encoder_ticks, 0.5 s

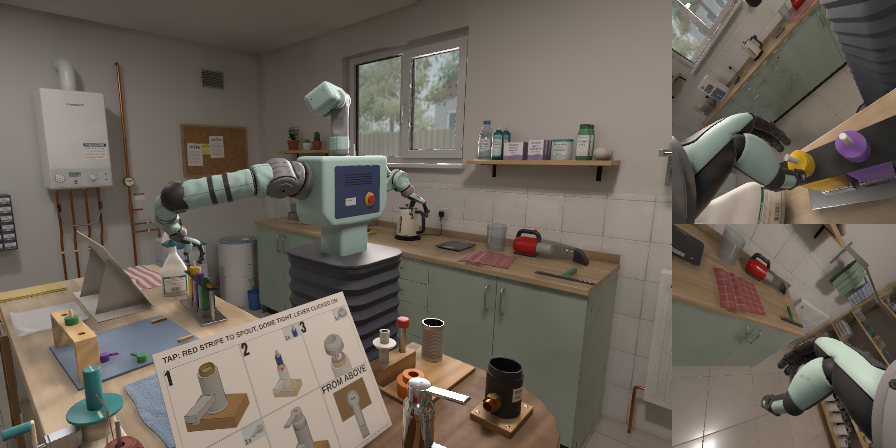R joints 58 15 105 139 -39 -94 23, 31 -561 290, 0 0 -100, -72 -69 0, 40, tips 12 13 104, 18 66 105, 3 66 105. L joints 46 73 -63 84 141 -65 -60, 436 337 175, -1 0 -100, -18 98 0, 37, tips 13 -14 104, 18 -64 106, 3 -64 105. Torso joints 456. Base. Camera -973 1001 571, 69 -70 -17, -71 -70 -1
2709,2217,3240,3634,1600,980,2307,40,12,13,104,18,66,105,3,66,105,2567,2881,1329,3007,3648,1304,1369,37,13,-14,104,18,-64,106,3,-64,105,456,0,0,2048

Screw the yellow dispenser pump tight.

2710,2216,3240,3633,1598,981,2309,40,12,13,104,18,66,105,3,66,105,2603,2990,1193,3220,3174,1713,1996,18,13,-23,104,18,-53,105,3,-55,105,456,0,0,2048
